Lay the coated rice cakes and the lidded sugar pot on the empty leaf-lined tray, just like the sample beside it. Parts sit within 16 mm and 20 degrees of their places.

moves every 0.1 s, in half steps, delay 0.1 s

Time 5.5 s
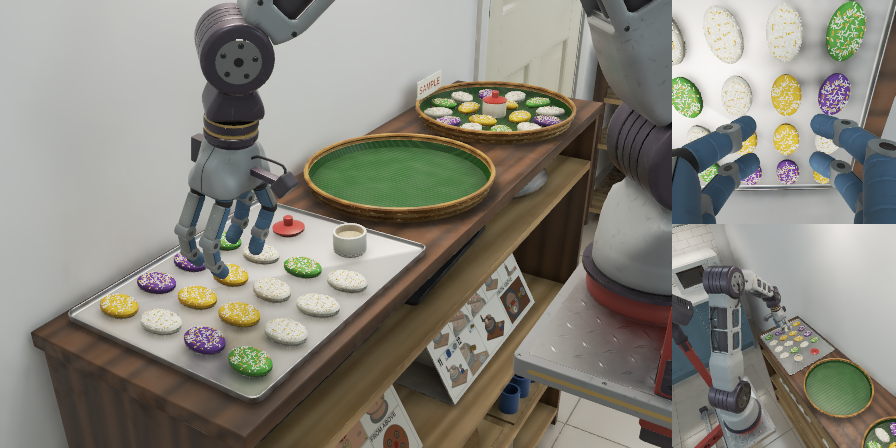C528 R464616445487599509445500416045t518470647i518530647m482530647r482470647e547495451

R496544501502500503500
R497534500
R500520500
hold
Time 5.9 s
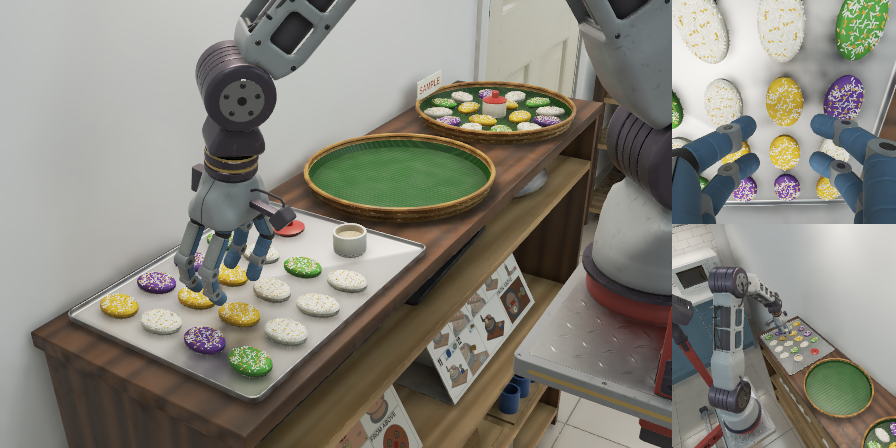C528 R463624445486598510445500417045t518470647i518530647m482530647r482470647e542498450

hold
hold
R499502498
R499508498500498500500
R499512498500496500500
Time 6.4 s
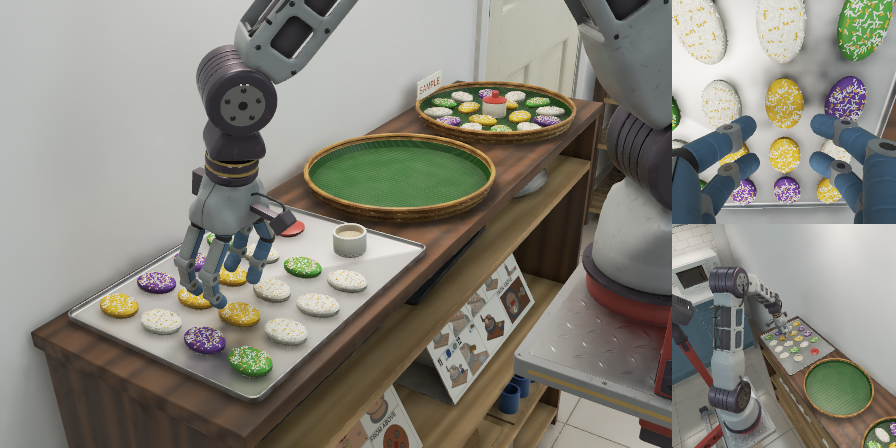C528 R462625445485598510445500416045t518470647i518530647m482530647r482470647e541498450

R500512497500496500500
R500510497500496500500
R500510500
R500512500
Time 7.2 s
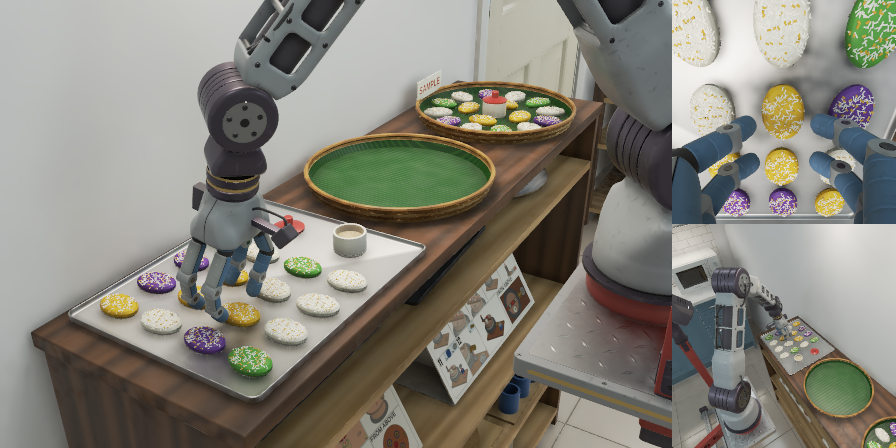C528 R462629445485598509448500415045t518470647i518530647m482530647r482470647e538500450

R500510500
R500510500
R500512500
R500510500
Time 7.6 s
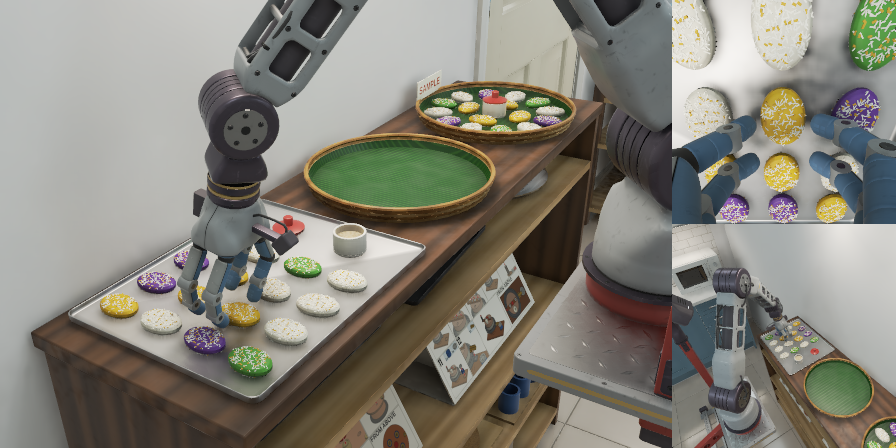C528 R462631445485598509447500415045t518470647i518530647m482530647r482470647e537501450

R500510500
R500510500
R500510500
R500500500
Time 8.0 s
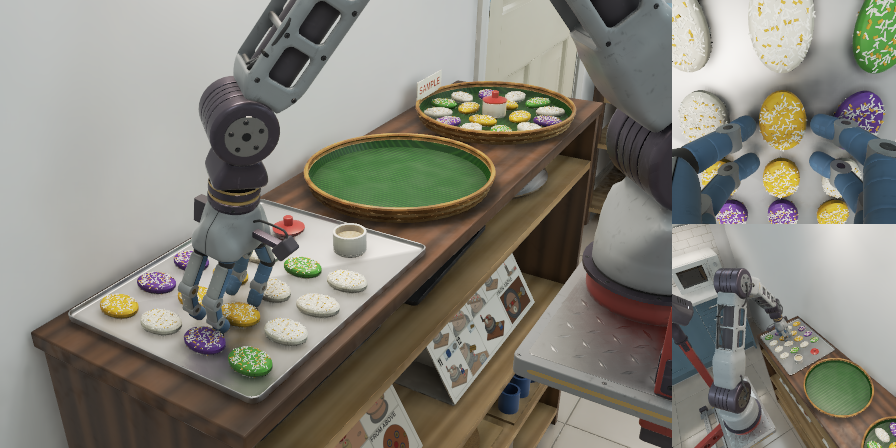C528 R462633445485598509448500415045t518469647i518530646m482530647r482470647e536502449

hold
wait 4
Rt500503500i500498500m500497500r500503500
R500498500t500505500i500495500m500495500r500505500
Rt500505500m500495500r500505500
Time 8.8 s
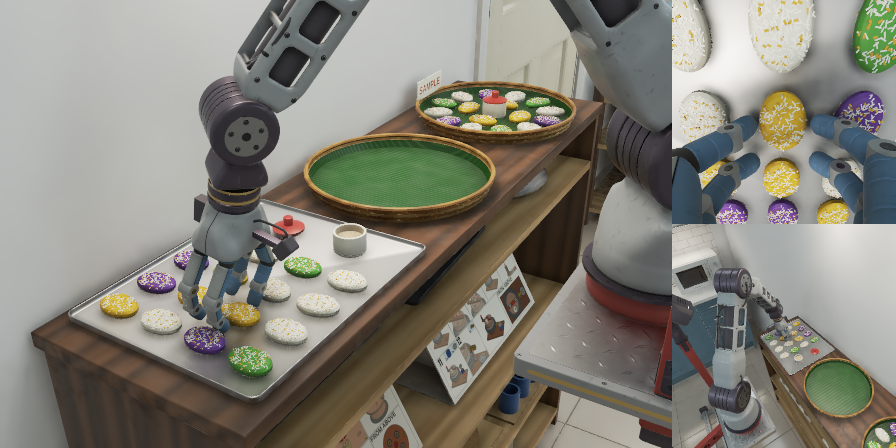C528 R462633445485598509448500415043t518471647i518530646m482529647r482471647e536502449

Rt500505500i500495500m500495500r500505500
Rt500502500i500499500m500498500r500502500
Rt500502500i500498500m500498500r500502500
Rm500498500r500502500
Ri500498500
Rt500502500i500498500
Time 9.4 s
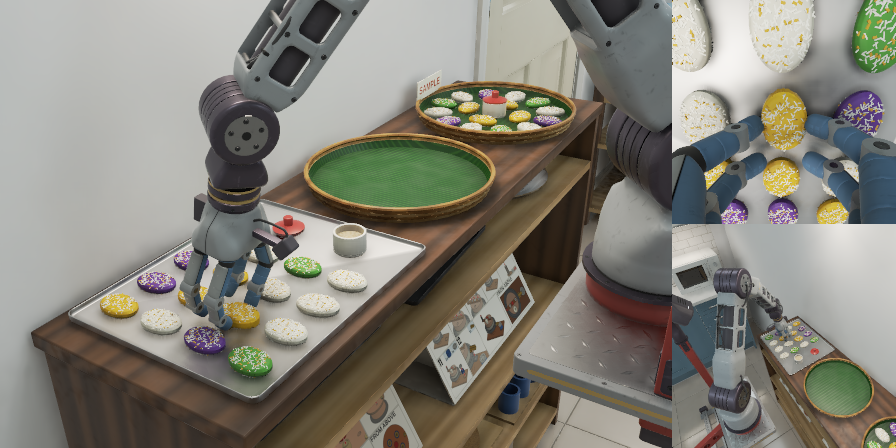C528 R462633445485598509448500415033t518476647i518525647m482523647r482477647e536502449

R500498500
R500490500i500497500m500499500r500501500
R500478500t500502500
R500464500
R500456500t500503499m500499500r500501500
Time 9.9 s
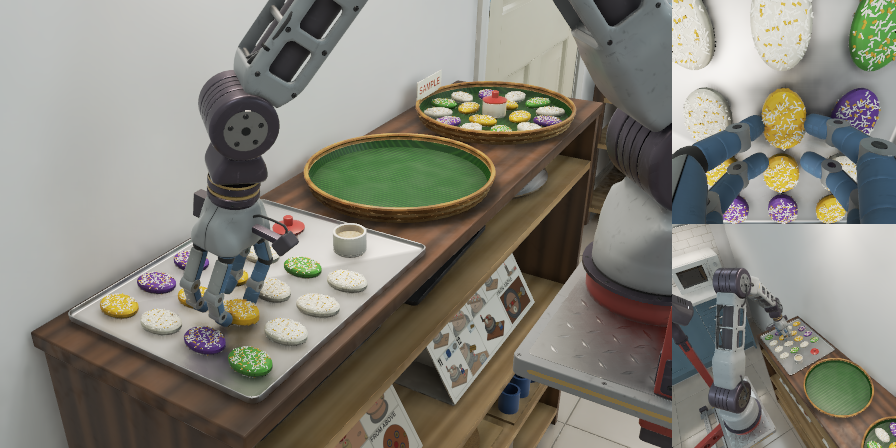C528 R462631445485598509448500415032t518477647i518524647m482522646r482478646e537501450

R500456500
R500466500
R500480500
hold
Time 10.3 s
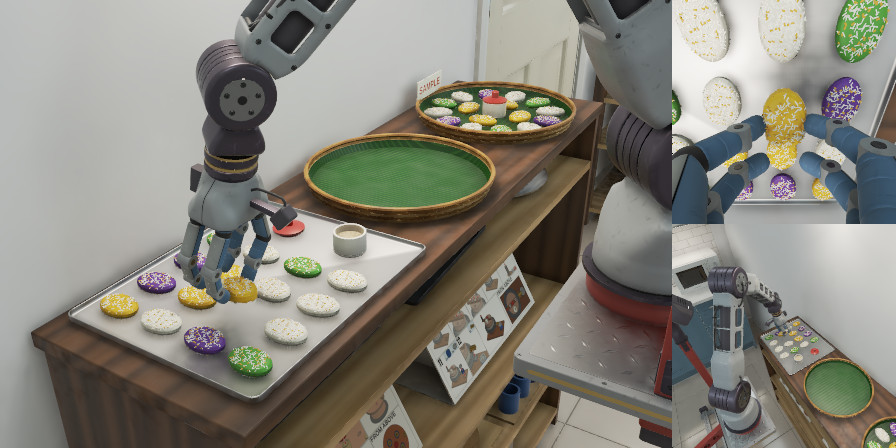C528 R462622445485598509448500415030t518478647i518524647m482521646r482479646e542498450

hold
R500500500
hold
R501498504
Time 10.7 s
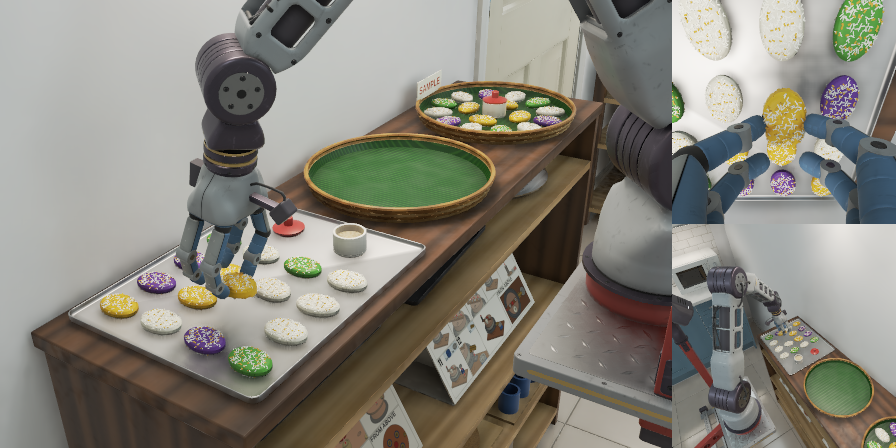C528 R462621445485598509448500415030t518478647i518524647m482521646r482479646e543497450

R508492517
R520486532
R533484555
R545490574500502500500
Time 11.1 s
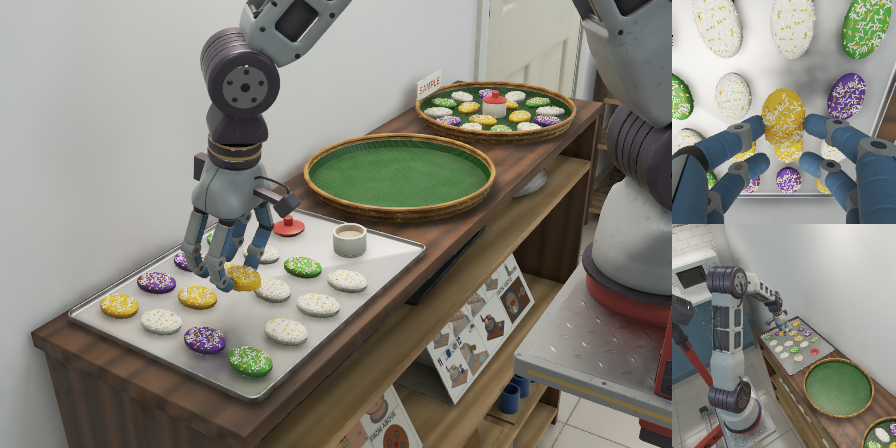C528 R464620448485598509448500415030t518478647i518524647m482521646r482479646e545496452

R552494589
R557498595
R558498600
R558500597
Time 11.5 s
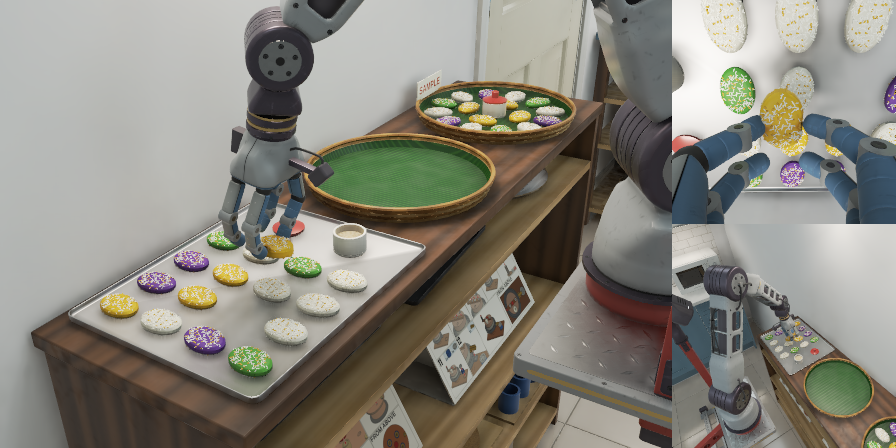C528 R474618465485598509447500415030t518479647i518524647m482521646r482479646e553492459

R558500597
R559500598
R559500598502502499500
R558500597
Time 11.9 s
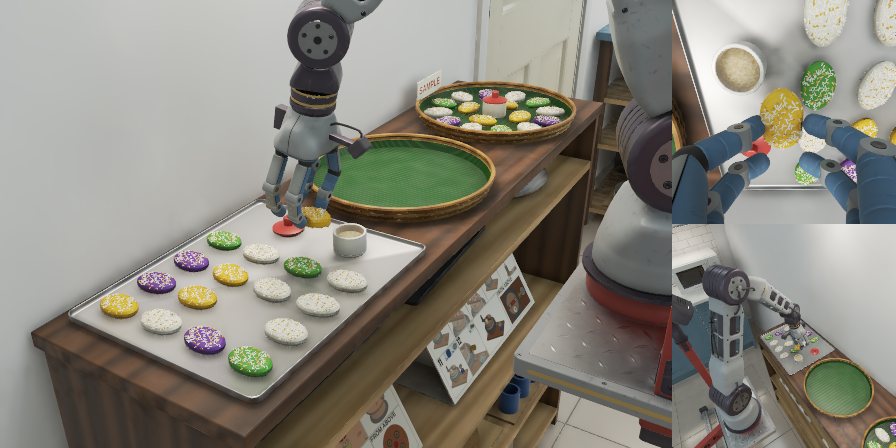C528 R485618486485598509447499415030t518479647i518524647m482521646r482479646e560489466

R558500597
R556498598
R556500598
R559500598
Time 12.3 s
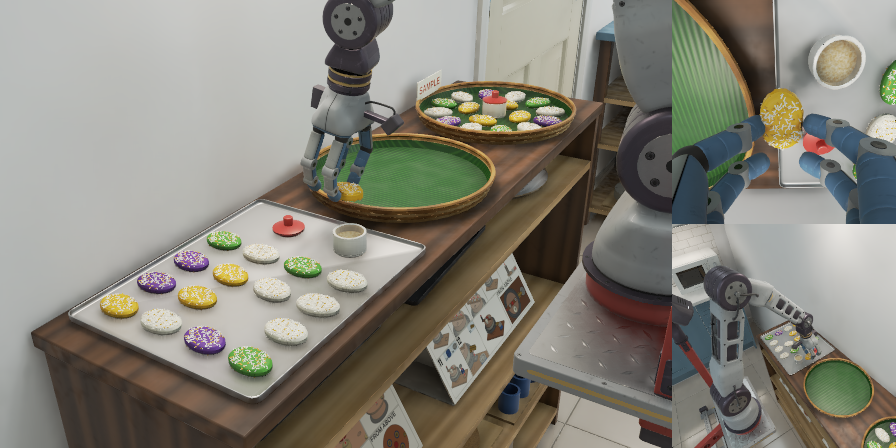C528 R497618506485598509446499416030t518479647i518524647m482521646r482479646e566488473

R559500598502502499500
R558500597
R558502597
R559500598
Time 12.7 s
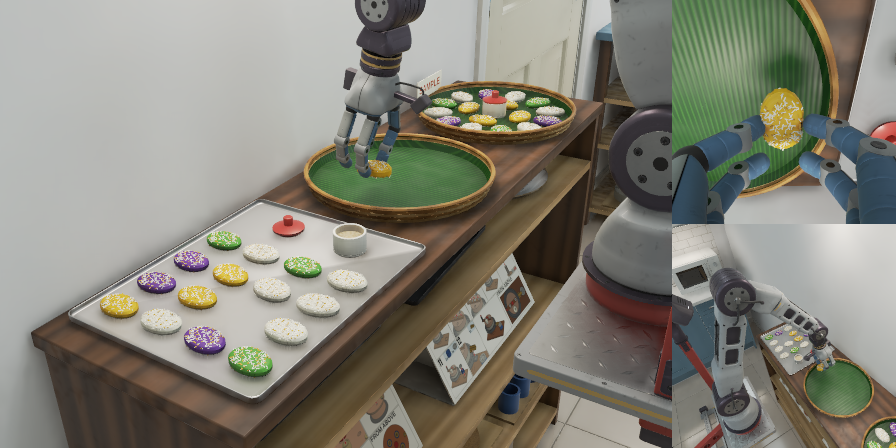C528 R508618526485598509446500416030t518479647i518524647m482521646r482479646e570488480

R556504598
R555510594
R551520585
R543528571
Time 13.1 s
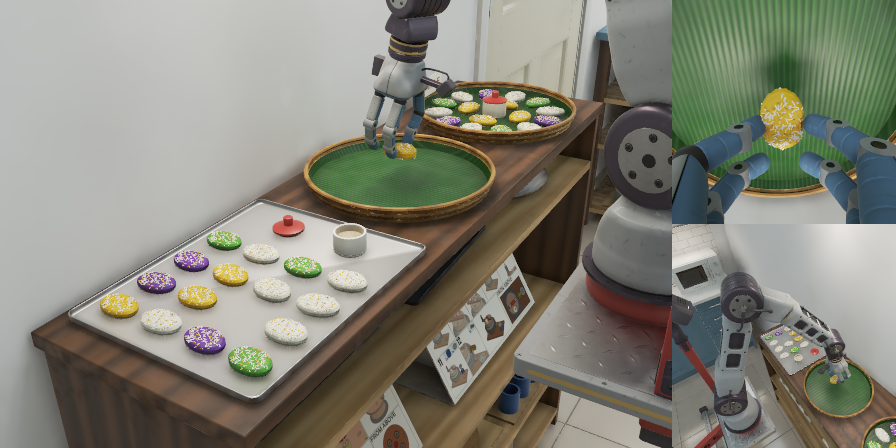C528 R519619546485598509446499416030t518479647i518524647m482521646r482479646e572490489

R527534547503502500500
R514532525
R506520508
R501508502
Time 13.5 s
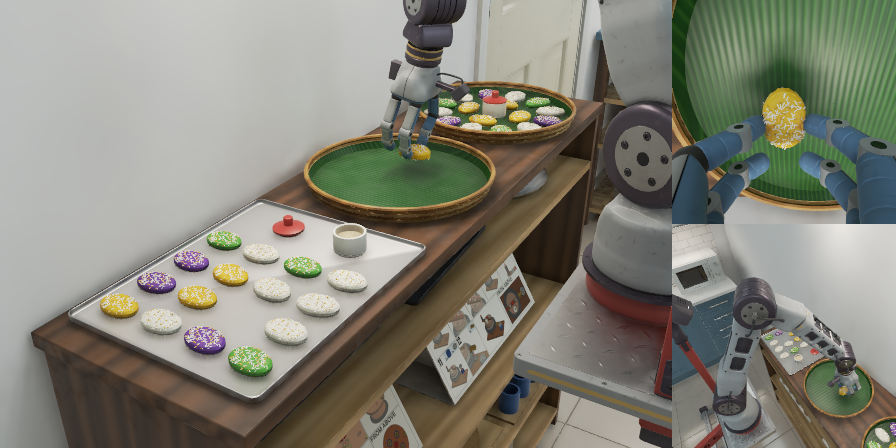C528 R525625557485598510445500416030t518479647i518524647m482521646r482479646e571493498

hold
hold
R500500500
R500506500
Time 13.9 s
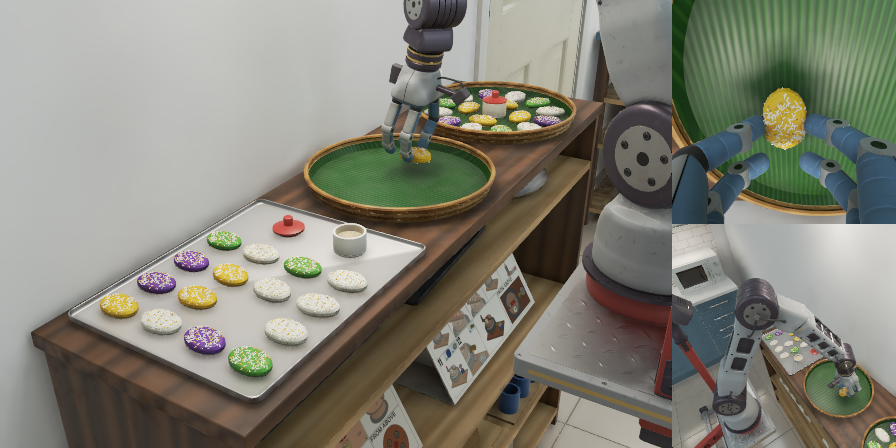C528 R525626557485598510445500416030t518479647i518524647m482521646r482479646e571494499

R500510500
R500512500
R502512499
R502512499
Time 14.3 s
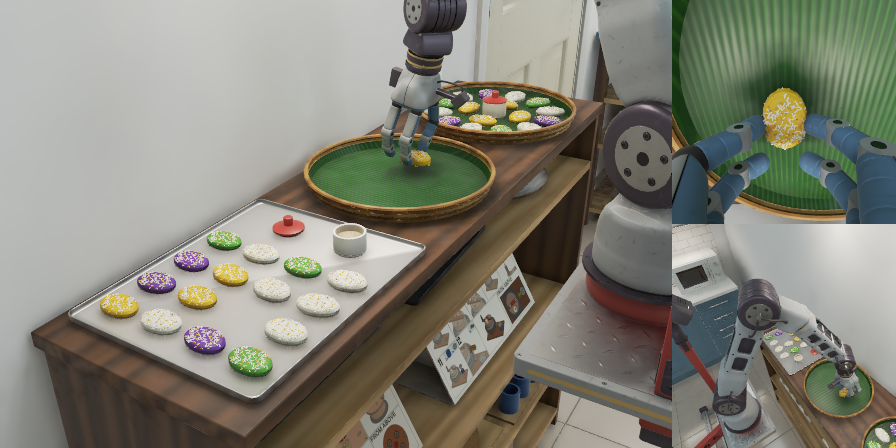C528 R525628557485598510445500416030t518479647i518524647m482521646r482479646e570494499

R500510500
R498510501
R500510500
R500510500
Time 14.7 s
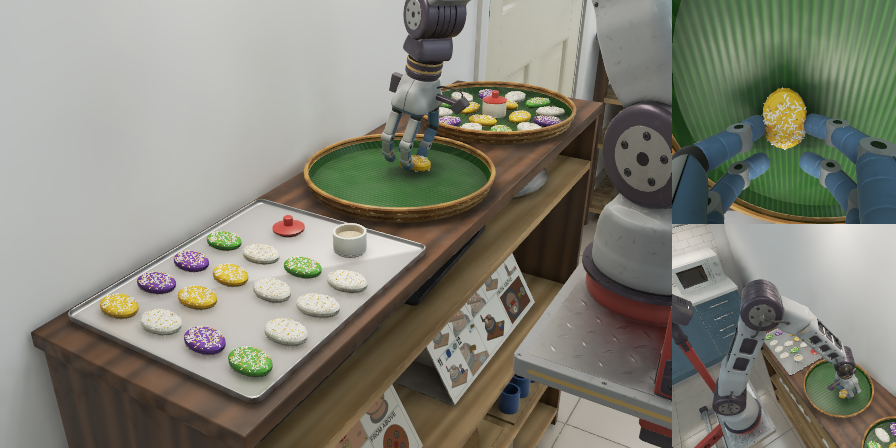C528 R525631557485598510445500416030t518479647i518524647m482521646r482479646e569495501

R500510500
R500512500
hold
R500500500
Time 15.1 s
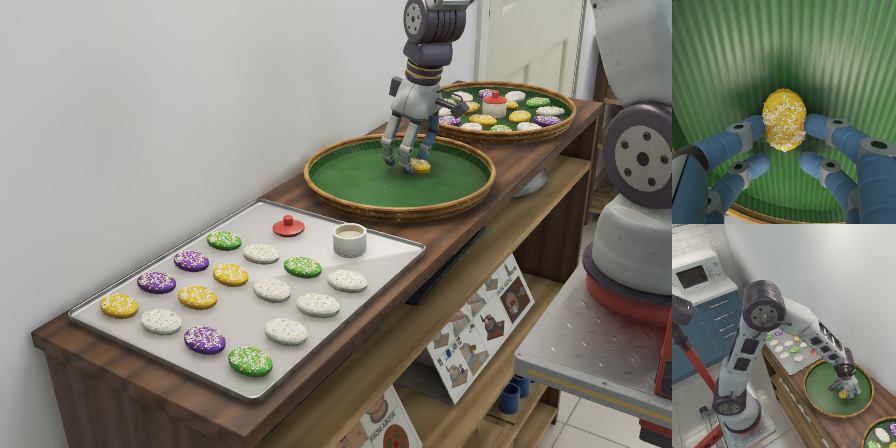C528 R525632557485598510445500416029t518479647i518524646m482521646r482479646e568496502

hold
hold
hold
hold
R500500500
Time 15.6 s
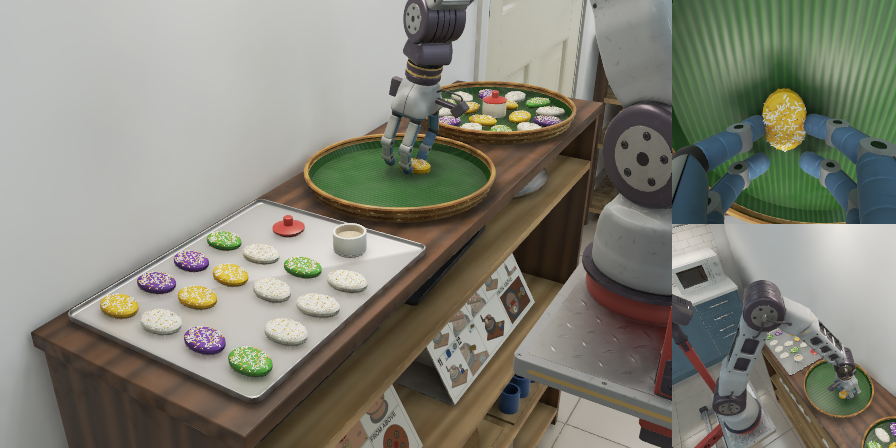C528 R525632557485598510445500416030t518479647i518524647m482521646r482479646e568496502

hold
Rt500501500
Rt500498500i500501500m500503500r500497500
Rt500494500i500504500m500506500r500494500
Rt500494500i500505500m500507500r500493500
Rt500495500
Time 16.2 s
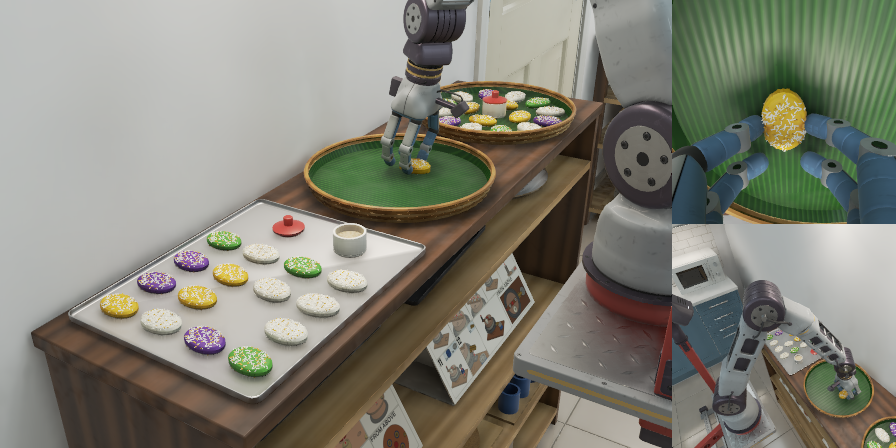C528 R525632557485598510445500416034t518476647i518525647m482523646r482477646e568496502

Rt500498500
hold
hold
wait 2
R502480499t500498500i500502500m500502500r500498500
